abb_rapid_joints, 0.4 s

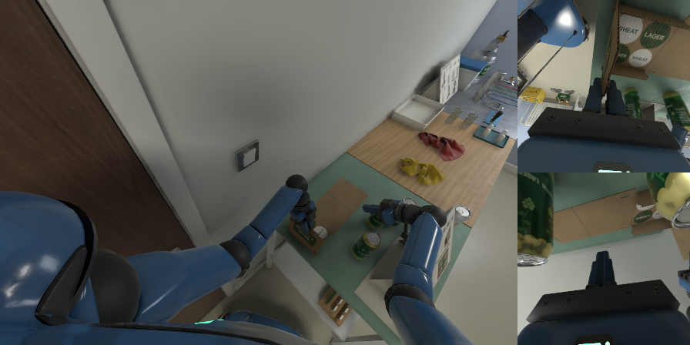R joints 22 28 64 44 -83 -80, 651 -283 172, 40 59 -71, -82 57 1, 0. L joints -23 25 72 25 -99 -94, 501 -62 147, -21 -36 -91, 86 -51 0, 14. Torso joints 816. Base. Camera 105 22 918, 62 19 -76, 29 -96 0
T_ROB_R: MoveAbsJ [22.4,27.9,63.9,44.4,-82.8,-79.9], vmax, fine, tool0;
T_ROB_R: g_MoveTo 0.0;
T_ROB_L: MoveAbsJ [-22.8,25.3,71.6,25.0,-99.4,-94.1], vmax, fine, tool0;
T_ROB_L: g_MoveTo 13.7;
Set_torso [816.2];
Set_base [0.0,0.0,0.0];

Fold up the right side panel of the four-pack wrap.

T_ROB_R: g_MoveTo 0.4;
T_ROB_L: MoveAbsJ [-22.7,24.4,73.0,25.1,-99.2,-94.3], vmax, fine, tool0;
T_ROB_L: g_MoveTo 0.0;
